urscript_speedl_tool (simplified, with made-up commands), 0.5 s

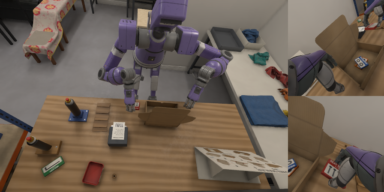R 28 786 412, 22 98 -2, -8 0 -100, 50, tips 15 11 124, 21 76 125, 4 76 125, -12 76 122. L 380 736 443, 0 100 0, 41 0 91, 64, tips 15 -7 124, 21 -86 125, 4 -87 126, -12 -87 122. Base. Camera 937, 10 84 53, 99 -12 0

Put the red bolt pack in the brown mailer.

right: speedl(in_tool([0.203, -0.033, 0.097, -0.06, 0.09, 0.00]), a=5)
right: rq_move(162)
right: set_thumb([0.000, 0.000, 0.000])
right: set_index([0.000, 0.000, 0.000])
right: set_middle([0.000, 0.000, 0.000])
right: set_ring([0.000, 0.000, 0.000])
left: speedl(in_tool([0.000, 0.000, 0.000, 0.00, 0.00, 0.00]), a=5)
left: rq_move(84)
left: set_thumb([0.000, 0.000, 0.000])
left: set_index([0.000, 0.000, 0.000])
left: set_middle([0.000, 0.000, 0.000])
left: set_ring([0.000, 0.000, 0.000])
set_base([0.000, 0.000, 0.000])
